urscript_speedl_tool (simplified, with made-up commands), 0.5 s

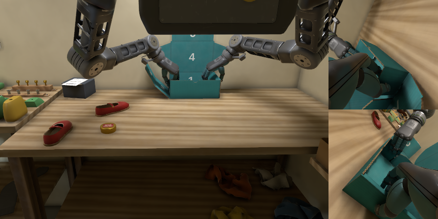R 245 338 1202, 0 98 21, -100 1 -3, 38, tips 14 21 123, 21 74 125, 4 73 124, -12 72 122. L 28 335 1174, 0 92 39, -98 -8 20, 0, tips 20 -43 124, 22 -55 126, 3 -52 124, -12 -48 121. Base. Camera 397, 0 37 93, 100 0 0

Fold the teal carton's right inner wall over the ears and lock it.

right: speedl(in_tool([0.003, -0.008, 0.013, 0.00, 0.00, 0.00]), a=5)
right: rq_move(233)
right: set_thumb([0.001, 0.021, -0.005])
right: set_index([0.001, -0.015, -0.003])
right: set_middle([0.000, -0.012, -0.001])
right: set_ring([0.000, -0.008, 0.000])
left: speedl(in_tool([0.000, 0.000, 0.000, 0.00, 0.00, 0.00]), a=5)
left: rq_move(255)
left: set_thumb([0.000, 0.000, 0.000])
left: set_index([0.000, 0.000, 0.000])
left: set_middle([0.000, 0.000, 0.000])
left: set_ring([0.000, 0.000, 0.000])
set_base([0.000, 0.000, 0.000])
